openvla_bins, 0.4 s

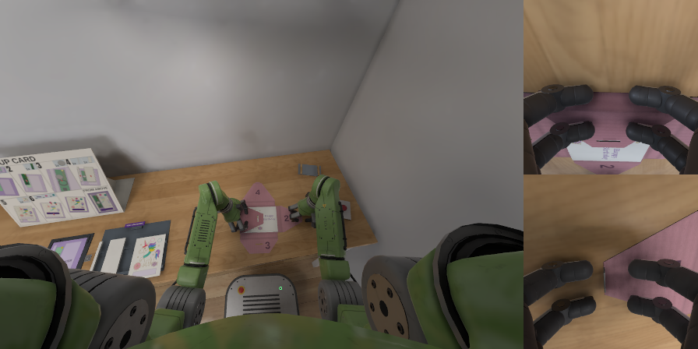R 172 190 776, -15 58 80, -99 -5 -15, 28, tips 18 -22 131, 18 22 130, -18 22 131, -18 -22 131. L -80 197 771, 35 53 78, -4 -82 57, 29, tips 19 22 130, 18 -22 130, -18 -22 130, -18 22 130. Base. Head -2 55. Camera 750, 0 -57 -82

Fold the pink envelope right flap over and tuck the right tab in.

120 131 131 128 125 130 58 128 128 128 128 128 128 128 128 128 128 128 128 128 128 128 128 128 128 66 128 128 128 128 128 128 128 128 128 128 128 128 128 128 128 128 128
